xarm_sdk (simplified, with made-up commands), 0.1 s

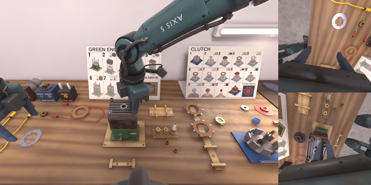R 403 18 195, 1 1 -100, -90 -44 -1, 12. L 345 362 185, 0 0 -100, 100 -1 0, 84. Base. Head 0 40. Camera 114 0 507, 77 0 -64, 0 -100 0
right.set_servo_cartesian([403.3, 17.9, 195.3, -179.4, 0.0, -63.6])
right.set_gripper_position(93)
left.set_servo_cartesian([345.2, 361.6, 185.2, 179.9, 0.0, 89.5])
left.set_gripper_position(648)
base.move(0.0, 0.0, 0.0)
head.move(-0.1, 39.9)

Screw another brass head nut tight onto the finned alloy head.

right.set_servo_cartesian([404.1, 16.7, 195.6, -179.4, 0.1, -66.6])
right.set_gripper_position(56)
left.set_servo_cartesian([345.5, 361.3, 185.3, 180.0, 0.0, 89.5])
base.move(0.1, 0.0, 0.0)
head.move(-0.3, 39.9)
